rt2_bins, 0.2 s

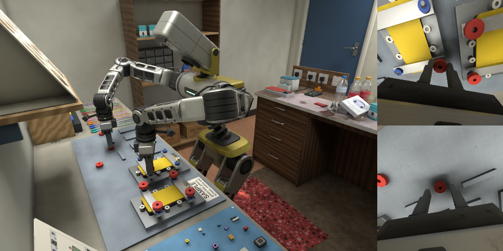R 443 -212 898, 0 0 -100, -25 -97 0, 46. L 389 136 927, 0 0 -100, 47 88 0, 30. Base. Camera 648 832 1425, -48 -77 -42, -84 54 -3

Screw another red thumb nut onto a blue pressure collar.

0 128 128 128 128 128 128 149 128 128 128 128 126 37 207 128 128 128
